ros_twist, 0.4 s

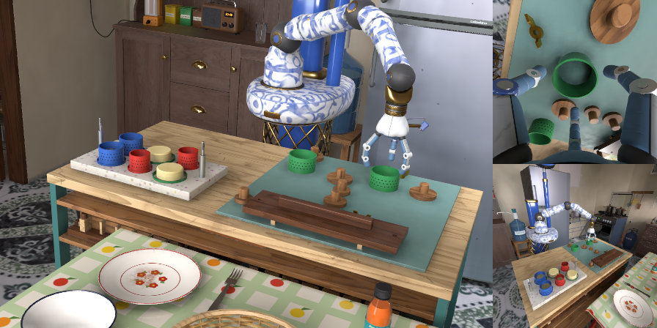R 413 480 81, -1 0 -100, 100 1 -1, 97, tips 0 -56 147, 49 28 146, -49 28 147. Base. Camera 2034 784 698, -84 -39 -38, -44 90 6

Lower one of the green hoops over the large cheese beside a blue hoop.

twist: {linear: {x: 0.004, y: -0.002, z: -0.071}, angular: {x: 0.00, y: -0.02, z: 0.02}}
gripper: {position: 0.097}
thumb: {thumb_x: 0.000, thumb_y: 0.000, thumb_z: 0.000}
index: {index_x: 0.000, index_y: 0.000, index_z: 0.000}
middle: {middle_x: 0.000, middle_y: 0.000, middle_z: 0.000}
cmd_vel: {linear: {x: 0.000, y: 0.000}, angular: {z: 0.000}}
